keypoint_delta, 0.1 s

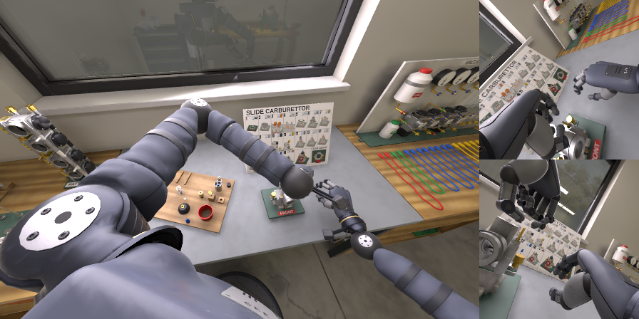R 317 559 331, -16 70 70, 5 -70 71, 23, tips 15 28 124, 24 66 125, 6 66 126, -10 40 66, -21 39 60. L 212 492 307, 6 99 11, -54 12 -83, 9, tips 17 -30 106, 18 -64 108, 6 -43 74, -10 -40 66, -21 -39 59. Base. Head 32 48. Camera 632, 0 74 67, 100 0 0

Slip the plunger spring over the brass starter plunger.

R500500500t499500500i500501500m499500500r500500500l500500500 L499487500498502496503500504t500500500i500500500m500500500r500500500l500500500 B500500500
